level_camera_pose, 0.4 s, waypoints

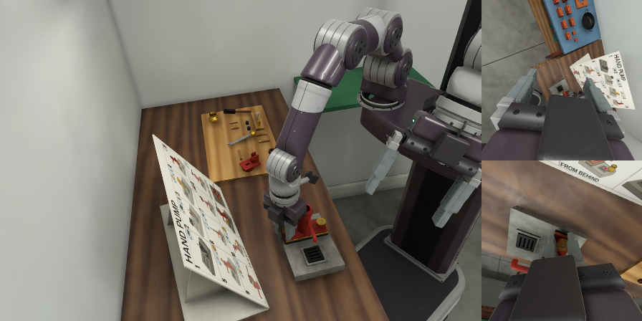R 51 751 581, 0 100 0, -73 0 68, 24. L 209 412 363, -43 86 -28, -86 -30 41, 94. Base. Camera 815, -5 66 75, 100 8 0
R513688395500600500427500568024 L552603341457586472414470541094 B500500500

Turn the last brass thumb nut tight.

R512688397500600500508500600000
